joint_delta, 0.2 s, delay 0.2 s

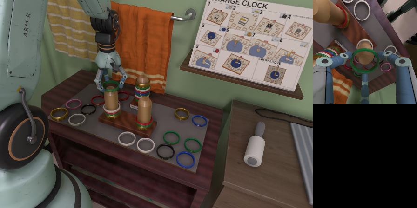R joints -7 17 115 -2 40 -101, 417 53 963, 0 0 -100, -33 94 0, 68, tips 0 -43 146, 36 21 147, -36 21 146. Torso joints 281. Base. Camera -165 -337 1411, 75 24 -62, 36 -93 8

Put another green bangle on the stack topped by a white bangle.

R501582515496403505485t500508498i489493498m511494498
